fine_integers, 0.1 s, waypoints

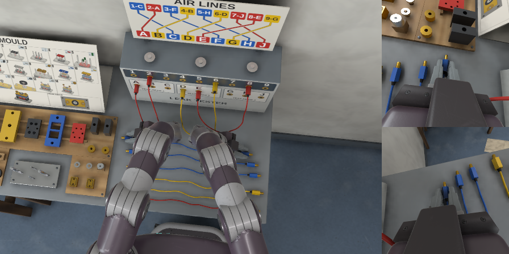R 473 -167 19, -2 -73 -68, -100 3 0, 19. L 486 251 19, 2 72 -69, 100 -2 1, 16. Base. Camera 127 -17 1487, 28 3 -96, 11 -99 0
47342,-16720,1850,17133,-17582,7389,1860,48569,25123,1893,-17669,-17370,-7597,1602,0,0,0

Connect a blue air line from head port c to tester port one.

47340,-16733,1845,17119,-17561,7405,30,48359,25123,1724,-17698,-17173,-7588,34,64,5,0
